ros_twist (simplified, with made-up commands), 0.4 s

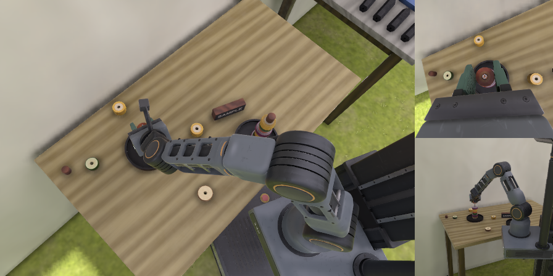R 408 -423 187, 12 -76 -63, -99 -16 1, 36. Base. Camera 420 -54 1000, -20 -31 -93, -93 36 8

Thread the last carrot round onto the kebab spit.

twist: {linear: {x: 0.000, y: 0.000, z: -0.090}, angular: {x: 0.00, y: 0.00, z: 0.00}}
gripper: {position: 0.021}
cmd_vel: {linear: {x: 0.000, y: 0.000}, angular: {z: 0.000}}
